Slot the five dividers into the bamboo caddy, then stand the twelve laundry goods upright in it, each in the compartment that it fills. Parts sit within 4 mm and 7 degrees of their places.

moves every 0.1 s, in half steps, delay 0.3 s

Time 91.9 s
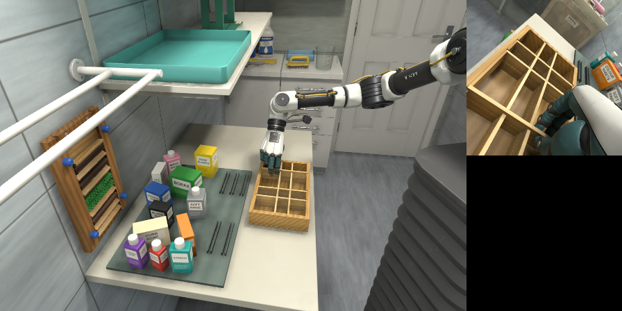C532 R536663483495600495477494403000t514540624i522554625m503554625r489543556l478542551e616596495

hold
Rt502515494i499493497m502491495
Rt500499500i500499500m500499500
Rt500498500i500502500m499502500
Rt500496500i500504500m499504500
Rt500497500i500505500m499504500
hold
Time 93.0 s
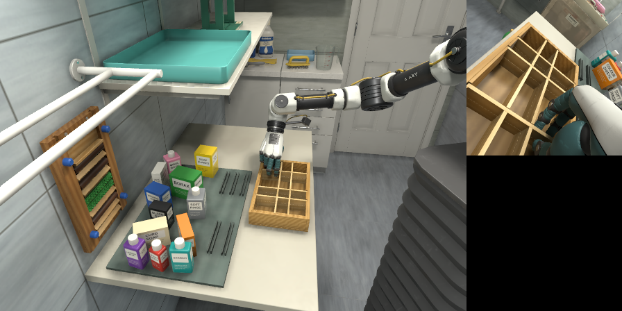C532 R535664483495600495477494403009t514535624i523559625m501559625r489543556l478542551e615597494

R496442498500502500500t501488500i501512500m502512500l501498503
R486426499501508501500t500477500i500524500m501524500r500501503l501498503
R461428505503520500500t500469500i500527501m501531500r500500502
R430440512506538500500i500523500m501522500r500500502l500500502
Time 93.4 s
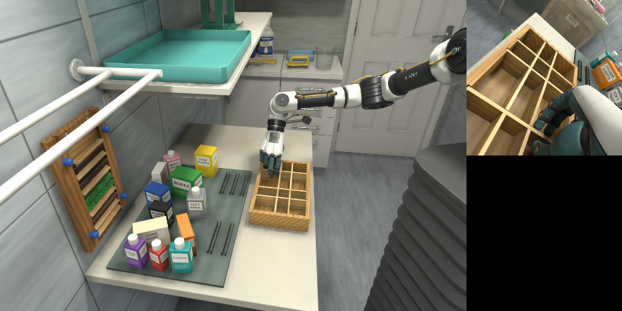C532 R536661483495600495477494403012t515533624i523560625m505560625r490540562l478540555e616596496

R400454517506556500500
R384462517505566503500l500501501
R380462519504572504500
R383462516502574506500
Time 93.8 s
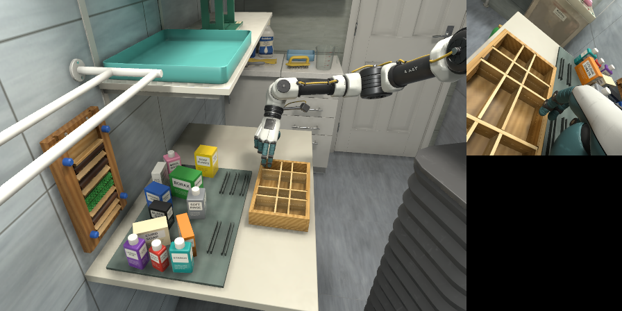C532 R529649485495600498465496407070t515504625i524588626m506590626r490540565l479538558e614590499

R393466518500576506500
R403476520497576505500
R412486522496576504500
R419494521494574503500
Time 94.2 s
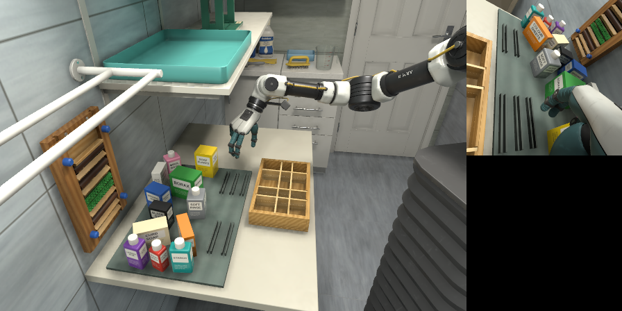C532 R506642489493600503427497432078t515500624i524593625m506593625r490540566l478539559e603596489

R425494518494574500500
R431488516495574497500
R441486512496566496500
R454492506499554493500
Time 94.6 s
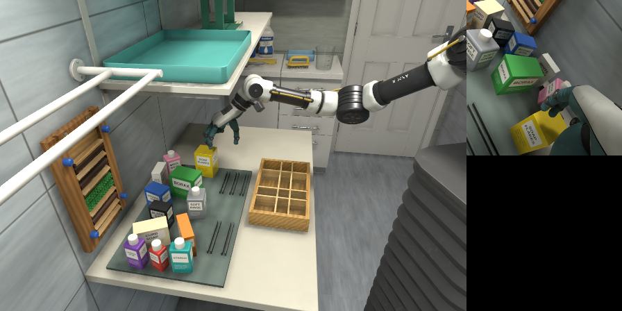C532 R488639493493600502403494475079t515500624i524593625m506593625r490540566l478539559e591599477

R470506503499540493500
R485520498499524493500
R496524498500512497500
R500514497
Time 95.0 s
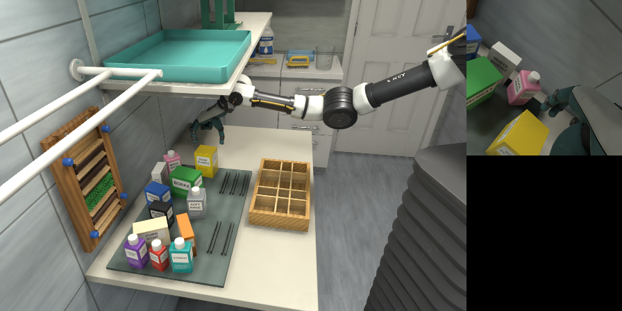C532 R476638497497600501402497518079t515500624i524593625m506593625r490540566l478539559e577595464

hold
hold
hold
hold
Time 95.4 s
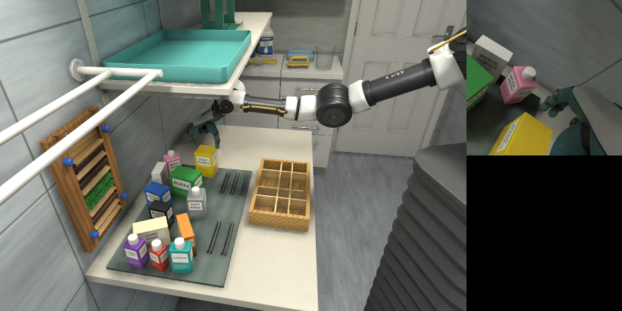C532 R474642497500600500404500530079t515500624i524593625m506593625r490540566l478539559e572591460

hold
R507494499
hold
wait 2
R504506496499502499500
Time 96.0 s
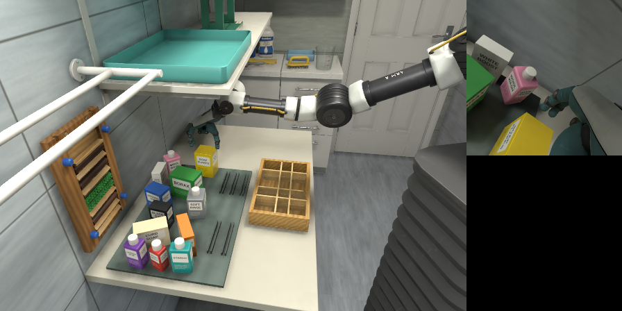C532 R474642496500600500404500529079t515500624i524593625m506593625r490540566l478539559e572591459

R506518498
R506528498
R504528499t500505500i500495500m500495500
R503520497
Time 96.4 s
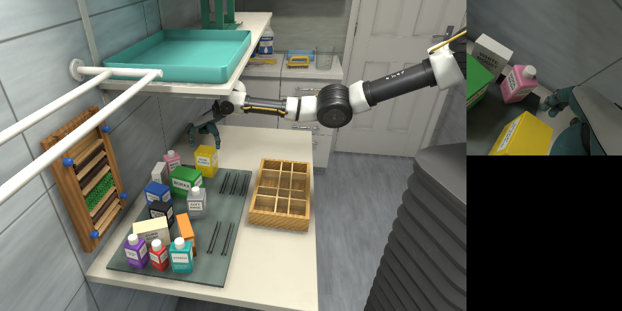C532 R474643497500600500405500530079t515500624i524593625m506593625r490540566l478539559e572591460

R503510497t500505500i500495500m500495500
R503502497t500505500i500495500m500495500
Rt500505500i500495500m500495500
Rt500505500i500495500m500495500
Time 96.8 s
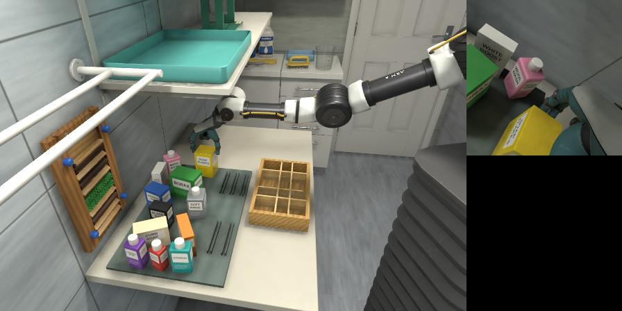C532 R474648497500600500405500530070t515504624i524589625m506589625r490540566l478539559e571591458

Rt500503500i500499500m500499500
Rt500510500i499496500m500496499r500500498l501500499
Rt501517499i499493500m500493499r500500497l501500497
Rt501519499i499492500m500492499
R504488499t501519499i500491500m500491499r500500497l501500497
R504474499i500490500r500500497l501501498
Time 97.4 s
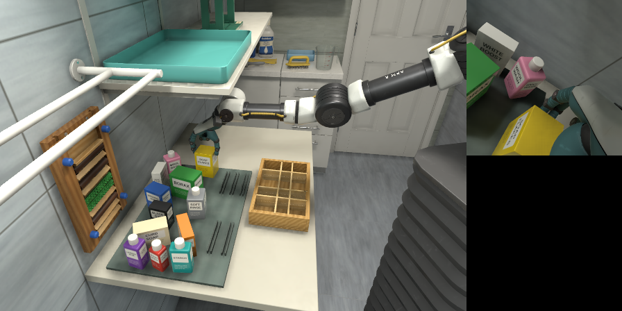C532 R474649497500600500405500530064t515507624i524586625m506586625r490540566l479539559e571590458

R507454496500498500500l500501498
R512436489500494500500m499490498r500500497l500500498
R525438477500482500500l500500498
R546460459499468501500
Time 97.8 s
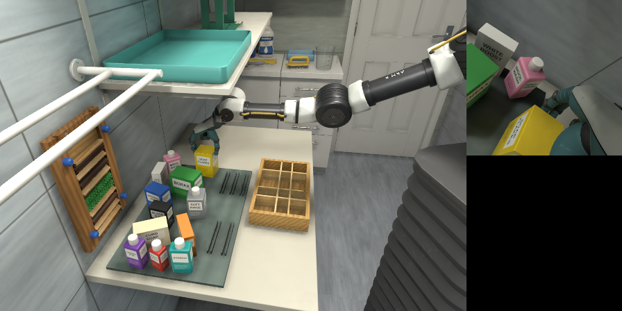C532 R474648497501600500405501530062t515508625i524585626m507585625r490540562l479539555e571591458

R567482437497452500500t501519498i499491499m500491499r500501498l500501498
R584494420497438497500
R590486409496430496500
R594470401496428496500r500501498l500501499
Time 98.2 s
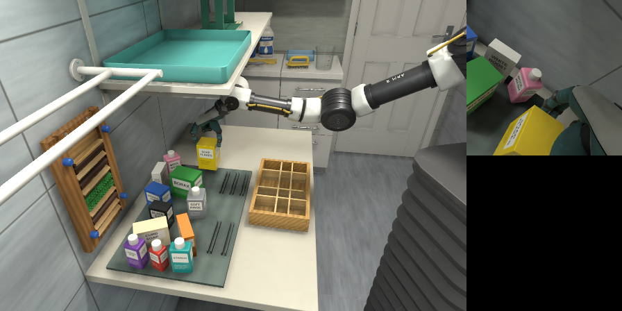C532 R478638493500600500402500520062t515508625i524585626m506585625r490540559l479540553e578597463

R594458398495426494500
R592458396495426494500
R588466397495424491500r499502499
R581474398496424493500
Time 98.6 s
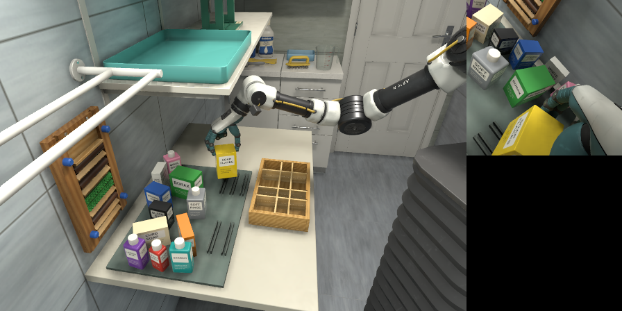C532 R495636477502600499403502478062t515508624i524585625m506585625r490541557l478541551e594605473

R568482405498424491500
R556486410499422493500
R543490419499426496500
R531498432497434497500
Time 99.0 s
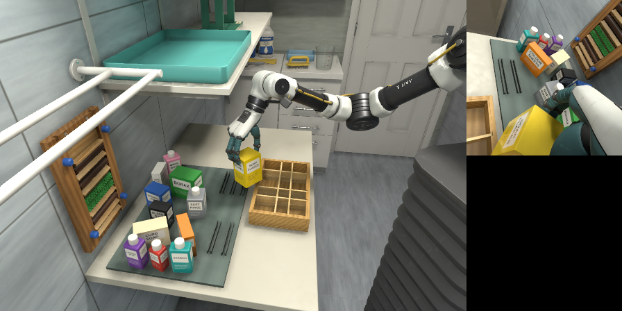C532 R511630458507600500425505434062t515508624i524585625m506585625r490543556l478542551e600606478

R521512449499448499500
R513524467499468499500
R510526481501482499500
R505514493
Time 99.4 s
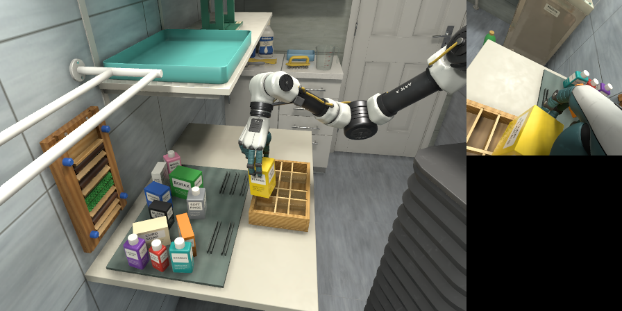C532 R521630443509600504464507407062t515508624i524585625m506585625r490543556l478542551e596609469

R502502496500498500500
hold
hold
hold
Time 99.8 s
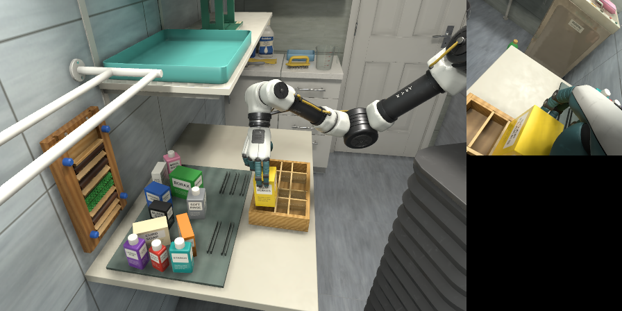C532 R522635438509599506480507402062t515508624i524585625m506585625r490543556l478542551e594611463

hold
hold
hold
Rt500518499
